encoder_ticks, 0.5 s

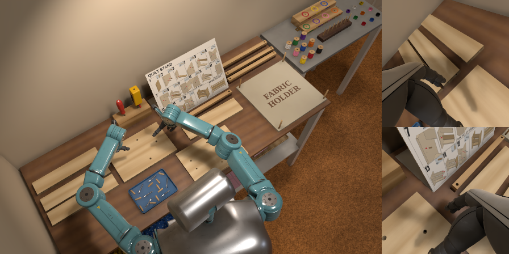R joints 93 -1 -66 50 -122 92 -62, 652 16 927, 0 59 -81, 38 -75 -55, 96, tips 15 -12 123, 21 101 126, 4 107 125. L joints 98 33 -82 75 74 -107 140, 603 257 916, 9 -33 -94, 17 -93 34, 96, tips 16 12 123, 21 -103 125, 4 -106 126. Torso joints 226. Base. Camera -200 148 2397, 48 -16 -86, -34 -94 -2
3103,2034,1302,2617,663,3099,1339,96,15,-12,123,21,101,126,4,107,125,3168,2426,1111,2896,2885,828,3637,96,16,12,123,21,-103,125,4,-106,126,226,0,0,2048

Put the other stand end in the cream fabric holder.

3122,1983,1264,2507,697,3059,1340,96,15,-12,123,21,106,124,4,106,125,3154,2401,1111,2843,2887,828,3657,96,16,12,123,21,-106,124,4,-106,126,226,0,0,2048
